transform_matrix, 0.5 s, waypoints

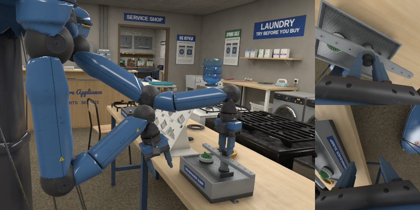R 413 -33 106, 33 19 -93, -92 -15 -36, 60. L 676 -2 156, 0 -1 -100, 46 -89 1, 27. Base. Camera 242 -907 510, 16 97 -19, 99 -16 4
right matrix: 0.209 -0.921 0.330 0.413 -0.970 -0.153 0.187 -0.033 -0.121 -0.359 -0.925 0.106; gripper: 0.060
left matrix: 0.887 0.462 0.000 0.676 0.462 -0.887 -0.008 -0.002 -0.003 0.007 -1.000 0.156; gripper: 0.027
base: 0.000 0.000 0.000

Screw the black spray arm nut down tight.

right matrix: 0.209 -0.920 0.331 0.413 -0.970 -0.153 0.186 -0.033 -0.121 -0.360 -0.925 0.106
left matrix: 0.889 0.457 0.000 0.674 0.457 -0.889 -0.009 -0.002 -0.004 0.008 -1.000 0.157; gripper: 0.042
